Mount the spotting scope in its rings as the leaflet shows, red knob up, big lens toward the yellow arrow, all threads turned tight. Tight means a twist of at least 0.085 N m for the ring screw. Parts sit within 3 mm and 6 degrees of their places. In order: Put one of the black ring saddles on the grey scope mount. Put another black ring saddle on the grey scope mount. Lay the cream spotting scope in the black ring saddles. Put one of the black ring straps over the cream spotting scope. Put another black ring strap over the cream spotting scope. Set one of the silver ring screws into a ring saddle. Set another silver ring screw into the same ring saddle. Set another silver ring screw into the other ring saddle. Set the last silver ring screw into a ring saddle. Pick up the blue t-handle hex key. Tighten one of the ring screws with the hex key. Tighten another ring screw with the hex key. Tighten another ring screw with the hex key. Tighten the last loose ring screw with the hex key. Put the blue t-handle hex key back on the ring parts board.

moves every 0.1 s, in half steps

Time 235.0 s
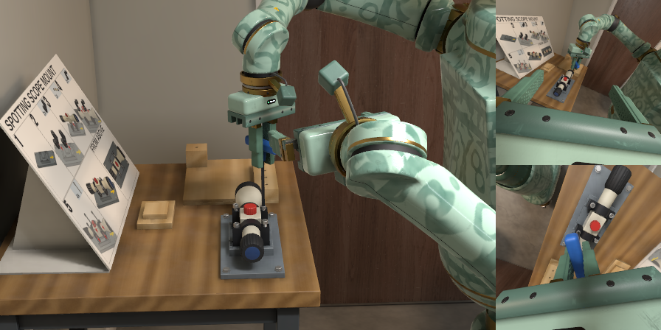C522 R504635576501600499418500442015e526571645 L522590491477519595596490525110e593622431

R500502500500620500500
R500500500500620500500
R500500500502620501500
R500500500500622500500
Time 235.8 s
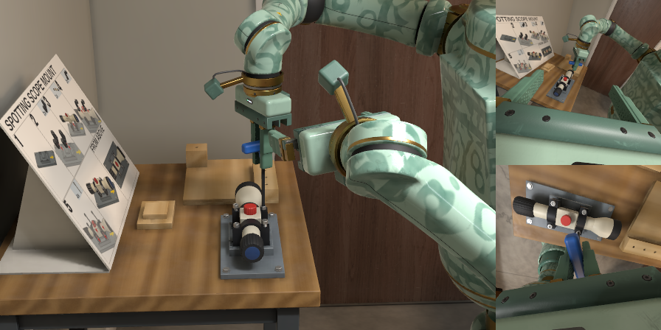C522 R503635576499600500461500592015e525578646 L522590491477519595596490525110e593622431

R500500500500620500500
R502500501500622500500e495530496
R502500501500622500500
R502500501499620502500
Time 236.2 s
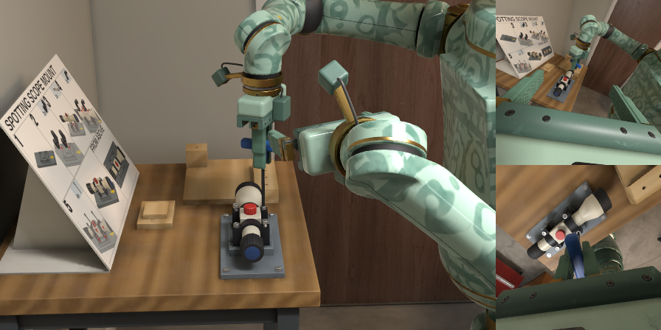C522 R503635576499600501547499588015e524583645 L522590491477519595596490525110e593622431

R502500501500622500500
R500500500500620500500
R500500500500610500500
R502500501500594500500
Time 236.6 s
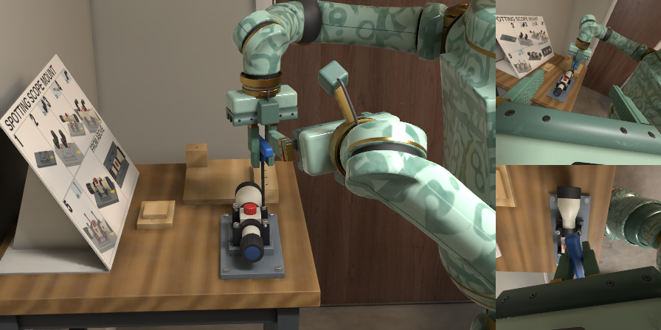C522 R504635577500600501598499522015e524588645 L522590491477519596596490525110e593622431

R502500501499556502500
R500500500499520502500
hold
R500500500500500500500
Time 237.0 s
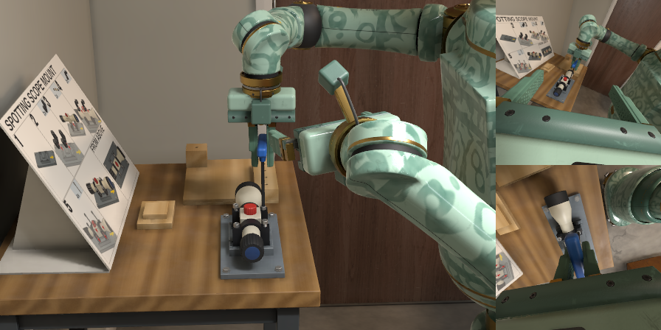C522 R504635577501600501600499496015e524590645 L522590491477519595596490525110e593622431

R500500500500498500500
R500492500500488500500
R500486500500474500500
R501486498499450502500
